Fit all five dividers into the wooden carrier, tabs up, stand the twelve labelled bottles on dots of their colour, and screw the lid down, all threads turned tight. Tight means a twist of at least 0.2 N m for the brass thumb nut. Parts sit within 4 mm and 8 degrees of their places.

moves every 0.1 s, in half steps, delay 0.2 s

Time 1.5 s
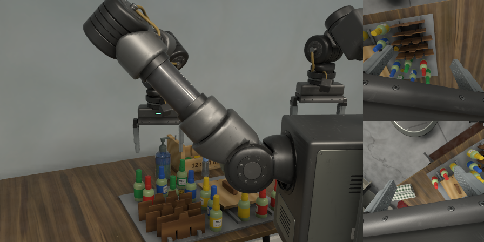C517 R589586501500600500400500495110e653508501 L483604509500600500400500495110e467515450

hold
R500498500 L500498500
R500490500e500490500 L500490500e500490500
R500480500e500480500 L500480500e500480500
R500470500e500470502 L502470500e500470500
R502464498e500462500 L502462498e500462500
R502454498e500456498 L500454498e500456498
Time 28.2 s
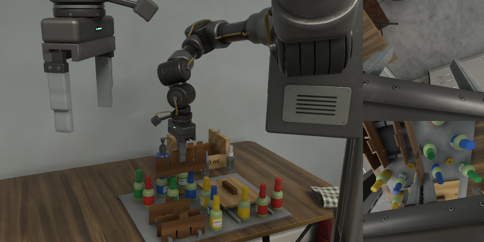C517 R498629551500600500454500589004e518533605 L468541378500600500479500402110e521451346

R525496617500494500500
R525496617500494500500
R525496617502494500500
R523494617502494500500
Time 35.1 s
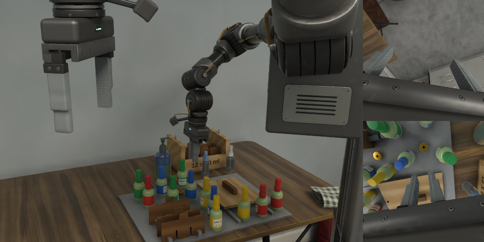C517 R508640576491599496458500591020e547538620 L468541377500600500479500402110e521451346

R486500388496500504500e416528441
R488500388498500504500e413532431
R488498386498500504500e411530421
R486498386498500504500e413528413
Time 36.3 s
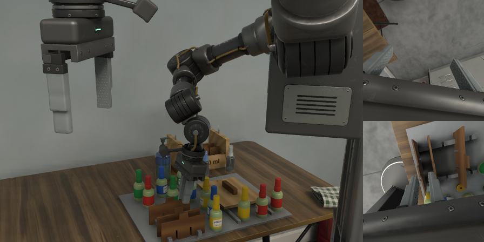C517 R500644508482598492458500591020e502557572 L468541377500600500479500402110e521451346

hold
hold
hold
R500522500
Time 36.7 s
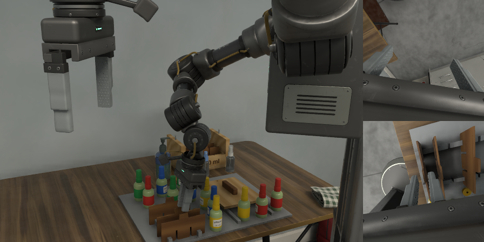C517 R500648506481598491458500591020e503560570 L468541377500600500479500402110e521451346

R500542502
R502548502
R500538502
R500522500
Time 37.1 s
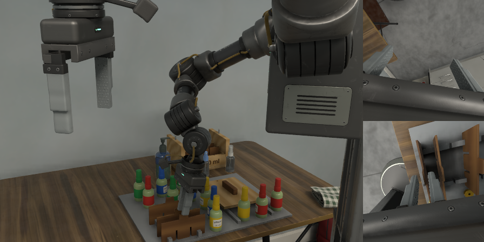C517 R500652506482598491458500591020e504563571 L468541377500600500479500402110e521451346

R500508500
R500500500
hold
hold
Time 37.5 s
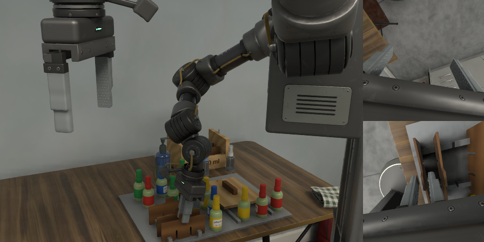C517 R500658506481598491458500591020e507567571 L468541377500600500479500402110e521451346

R500500500500500500480
R500500500
hold
hold
hold
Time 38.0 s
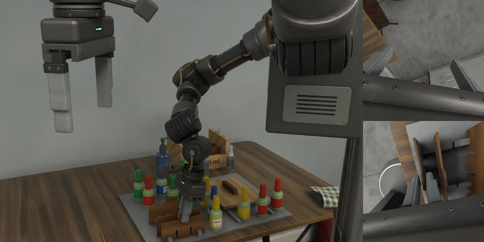C517 R500658506481598491458500591006e507567571 L468541377500600500479500402110e521451346

hold
R500490500
R500472500
R500446500
R500422500e466446495
